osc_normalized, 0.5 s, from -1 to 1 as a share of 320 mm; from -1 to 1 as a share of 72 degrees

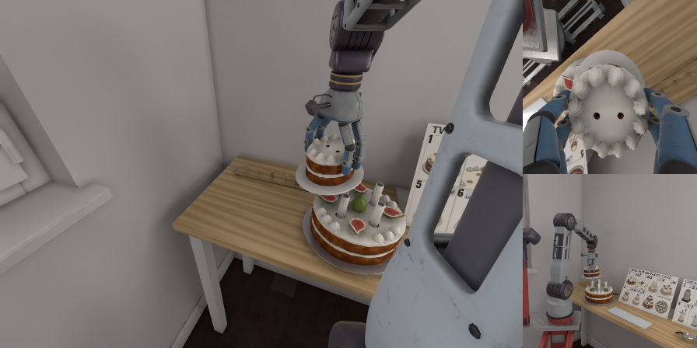R 673 -199 245, 0 0 -100, 99 12 0, 100, tips 19 -62 150, 18 54 150, -18 56 150, -18 -59 150. Base. Head -26 34. Camera 323 152 507, 74 -36 -57, -43 -90 0

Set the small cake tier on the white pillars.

[-0.131, -0.130, 0.022, -0.002, 0.000, 0.337, -0.35, 0.000, 0.000, 0.000, 0.000, 0.000, 0.000, 0.000, 0.000, 0.000, 0.000, 0.000, 0.000, 0.000, 0.000, 0.000, 0.000, 0.000]
